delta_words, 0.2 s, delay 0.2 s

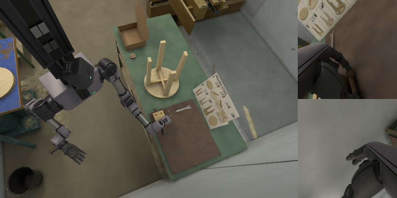R -410 1165 103, 49 -83 -28, 68 56 -47, 96, tips 15 -12 123, 26 105 124, 5 106 125, -16 106 122, -40 102 103. L 229 1521 432, -7 98 19, -87 4 -49, 31, tips 13 -13 124, 23 -74 126, 5 -44 69, -12 -41 61, -27 -38 56. Base. Camera 2409, 5 92 40, 100 -5 0

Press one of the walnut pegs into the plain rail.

R right 0t500500500r500500500 L right 22 near 2 tipaway 0 close 15t502495500i500503499m500500500r500500500l500500500 B500500500
